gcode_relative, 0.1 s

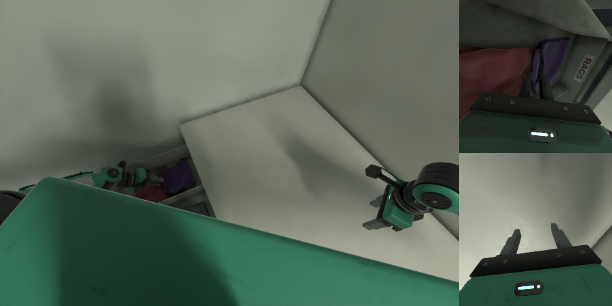R 358 -340 936, 1 0 -100, 93 -37 1, 66. L 389 418 682, 41 -54 -74, 46 -58 68, 17. Base. Head 14 57. Camera 120 17 1481, 52 13 -84, 24 -97 0

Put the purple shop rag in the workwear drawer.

T2 G91 G1 X-2.4 Y2.6 Z4.6 A0.9 B0.7 C0.0 S16.9
